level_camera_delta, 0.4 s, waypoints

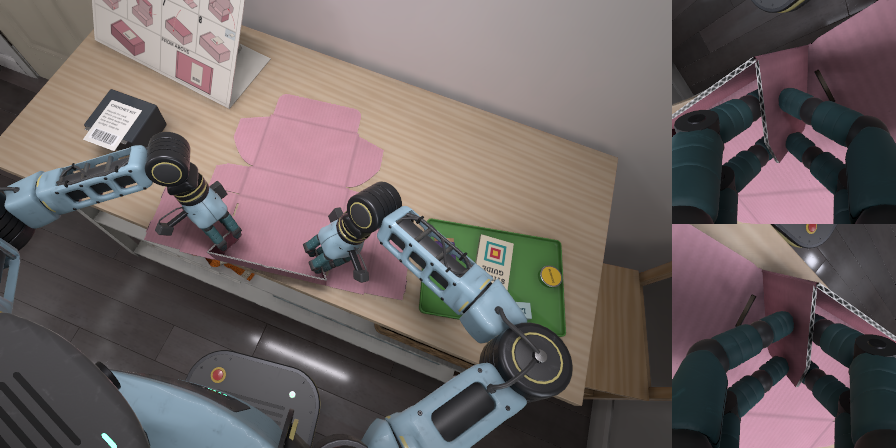R 17 802 252, -36 93 -11, -87 -37 -34, 0, tips 19 -1 128, 19 13 132, -19 12 132, -19 -4 130. L -178 801 296, 28 93 -26, -63 38 68, 0, tips 19 3 127, 19 -10 132, -19 -7 132, -19 9 130. Base. Camera 862, 5 92 38, 100 -6 0

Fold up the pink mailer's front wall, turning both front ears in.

R512503503501538490500t500497503i500491497m500490496r501508496 L491504509505462508501t499505504i501510496m501509496r501492496 B500500500
